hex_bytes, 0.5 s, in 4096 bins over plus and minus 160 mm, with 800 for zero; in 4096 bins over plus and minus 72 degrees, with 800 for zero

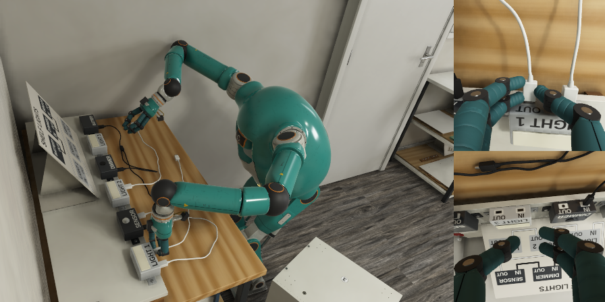R -290 832 1279, -68 61 -41, 48 -6 -88, 24, tips 0 -21 146, 12 20 147, -12 20 147. L -89 916 758, -5 100 4, 45 6 -89, 11, tips 0 14 144, 12 -13 146, -12 -13 146. Base. Camera 985, 7 57 82, 99 -13 0

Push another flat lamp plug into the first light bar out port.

800800800800800800CF68008008008008008008008008007E78017FF8027FA809FFF8007F47F38007F480D8008008007FC800801
